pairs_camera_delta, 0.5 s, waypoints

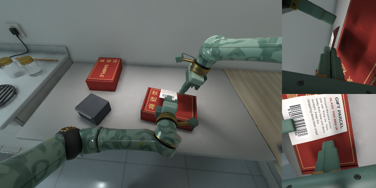R 187 -9 555, -26 66 70, 25 -66 71, 0. L 120 21 522, 24 -53 81, -8 82 56, 0. Base. Head 0 48. Camera 547, 0 -67 -74

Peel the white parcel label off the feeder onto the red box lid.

R: position x=+1 y=+0 z=+0 grip=+1 | L: position x=-1 y=+34 z=+18 rotation rx=-5.0 ry=-1.8 rz=+0.8 grip=-1 | base forward=+0 left=+0 turn_left=+0.0
